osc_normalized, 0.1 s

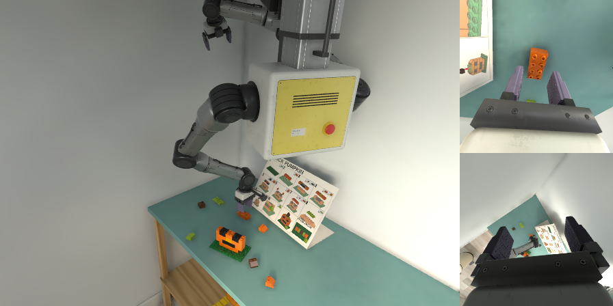R 548 118 806, 45 -27 -85, -2 -95 30, 94. L 286 54 61, 0 0 -100, -45 90 0, 46. Base. Camera -818 513 947, 85 -29 -44, -31 -95 2

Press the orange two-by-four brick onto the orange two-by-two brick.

[0.000, 0.000, 0.000, 0.000, 0.000, 0.000, -1.00, 0.002, 0.000, -0.007, 0.000, 0.000, 0.000, 0.03, 0.000, 0.000, 0.000]
